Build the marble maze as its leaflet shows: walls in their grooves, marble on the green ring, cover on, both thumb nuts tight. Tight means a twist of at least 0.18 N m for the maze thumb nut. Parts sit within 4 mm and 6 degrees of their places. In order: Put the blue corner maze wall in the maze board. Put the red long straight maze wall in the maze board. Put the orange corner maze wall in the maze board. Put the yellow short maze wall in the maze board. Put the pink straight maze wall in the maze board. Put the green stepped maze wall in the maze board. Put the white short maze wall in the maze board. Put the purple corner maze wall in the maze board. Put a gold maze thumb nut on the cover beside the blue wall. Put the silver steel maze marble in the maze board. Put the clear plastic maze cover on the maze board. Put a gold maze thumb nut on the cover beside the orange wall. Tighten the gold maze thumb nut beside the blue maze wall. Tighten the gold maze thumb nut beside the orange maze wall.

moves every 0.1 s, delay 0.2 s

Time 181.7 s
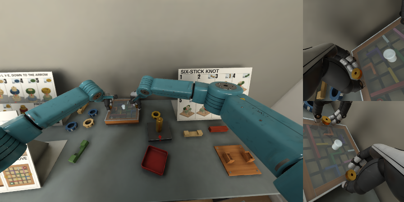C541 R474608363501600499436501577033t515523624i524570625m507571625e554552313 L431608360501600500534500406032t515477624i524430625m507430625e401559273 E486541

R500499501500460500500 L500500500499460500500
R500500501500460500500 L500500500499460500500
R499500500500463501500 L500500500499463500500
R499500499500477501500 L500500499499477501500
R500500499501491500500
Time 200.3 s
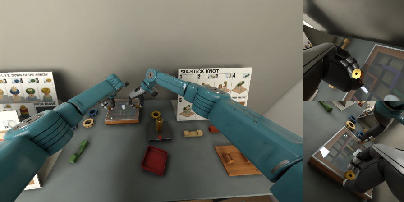C541 R473608363500600500400500502023t515526624i524564625m507564625e544555312 L431608360500600500594500465023t515473624i524434625m506435625e428556283 E486541

Rt501516496i499494498m500495498 Lt501489497i499503499m500504498
R500500500500504500500t501519494i499493497m500493497 L500500500500504500500t502481494i499506497m500506496
R500500501500517499500 L499500501501517500500i499507498m499507497e473502495
R500500501500531499500t501518495i499491498m499492497 L499500501501531500500t501482495i499509498m499509497
R500500500500538500500 L499499500500538500500
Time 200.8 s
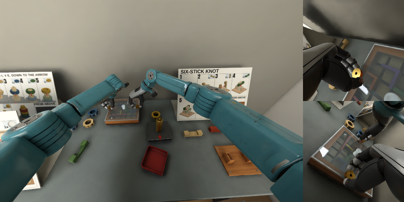C541 R474608363500600500400500508017t515529624i524561625m507562625e545555312 L431608360500600500592500460018t515470624i523437625m507437625e427556283 E486541

R500500500500540501500 L499499500500540500500m500508497
R500500500500541501500t502516495i498492497 L500500500500541499500i499509497m500507497
R500500500500543500500 L500500500500542499500t500484495m500506497e467499484
R500500500500546500500t503514496i498494497m500492497 L500500500500546499500
R500500500500548500500t503513496 L501500500500548500500e477495488
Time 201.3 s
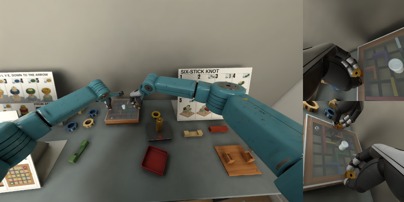C541 R474608363501600500428500570017t514530624i524560625m506563625e556552313 L431608360500600500545500410017t516469624i524437625m506438625e406558276 E486541

R500500500500546500500 L501500500500546500500
R500500500500544500500t502514496i499492498e467499496 L501500500500543499500
R500500500500543500500t502516495m499491496 L500500500500542499500
R500499499500542500500t502517495i498491498 L500499500500542500500
R500500499500541500500t502516495i498492497 L500499500500541500500
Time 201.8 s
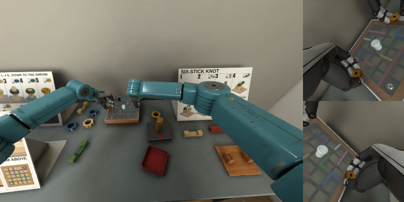C541 R474608363500600500502500600017t515530624i524561625m506563625e544551313 L431608360500600500465500406017t515469624i524437625m506437625e397556271 E486541

R500500499500530499500m500492497 L501500499500530500500
R500499498500514499500 L501499499501514500500
L501499499
hold
hold
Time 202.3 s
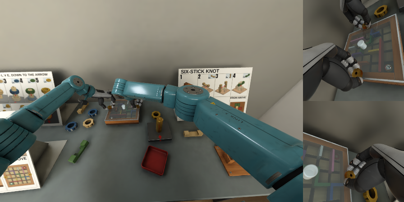C541 R474608363500600500550500587017t515530624i523561625m506563625e527552308 L431608360501600500425501434017t515469624i524437625m506438625e406556276 E486541

hold
R500500499t502510498i499495499m500495498 Lt501489497i499506498m500505498
Rt500502500i500499500m500499500 Lt500497500i500501500m500501500
R500500500t500499500i500501500m500501500 Lt500501500i500499500m500499500
R500500500499496500500t500499500i500501500m500501500 L500500500500497500500t500501500i500498500m500499500
R500500500499482500500t500498500i500502500m500502500e521497508 L500500500499482501500t500501500i500498500m500498500
R500500500500467500500t500498500i500502500m500502500 L500501500499467501500t500502500i500497500m500497500
R501500500500460500500t500494500i500507500m500506500 L500501499500460500500t500505500i500495500m500494500
R501500500500458501500 L501500499501457499500m500494500e486506489
